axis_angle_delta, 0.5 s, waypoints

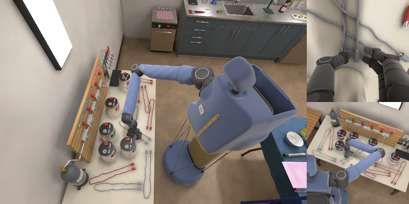R 576 -235 25, -1 0 -100, -94 33 1, 27, tips 0 -25 177, 15 26 178, -15 24 178. Base. Camera 657 349 1460, -21 -53 -82, -95 29 6

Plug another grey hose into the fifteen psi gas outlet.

position: 0.0 0.0 -0.3; rotation: 0.21 -0.97 0.09 0.6; gripper: 1.8; thumb: 0.0 0.6 0.0; index: 0.0 0.3 0.0; middle: 0.0 -0.5 0.0
